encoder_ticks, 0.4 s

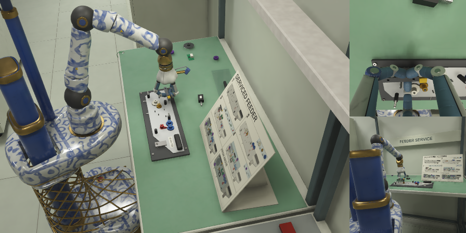R joints -16 14 -45 114 11 56 109, 416 -157 30, 1 -2 -100, -80 -60 0, 7, tips 0 -10 130, 6 0 130, -16 9 133. Torso joints 405. Base. Camera -229 -1307 1093, 37 64 -67, 83 -55 -7
1866,2204,1540,3339,2172,2688,3290,7,0,-10,130,6,0,130,-16,9,133,405,0,0,2048

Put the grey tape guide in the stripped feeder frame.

1868,2212,1542,3348,2178,2671,3289,0,0,-2,125,-5,-2,120,1,-1,120,405,0,0,2048
